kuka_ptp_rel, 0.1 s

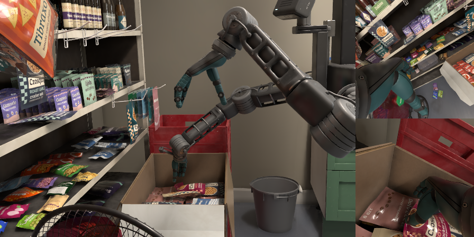R joints 79 30 -119 52 -114 73 -44, 654 -421 487, 16 -1 -99, -11 -99 0, 64, tips 15 7 124, 21 86 126, 4 86 125, -13 87 122. L joints 90 65 -48 109 78 -102 37, 500 332 980, 0 0 -100, -100 0 0, 96, tips 15 12 123, 21 -106 124, 4 -106 125, -13 -107 122. Torso joints 133. Base. Camera 475 1376 1159, 8 -97 -21, -100 -8 -5

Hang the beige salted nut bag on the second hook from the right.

R: PTP_REL {A1 0.70, A2 0.80, A3 -0.12, A4 1.92, A5 0.38, A6 1.49, A7 -0.23}
R: GRIP(64.0)
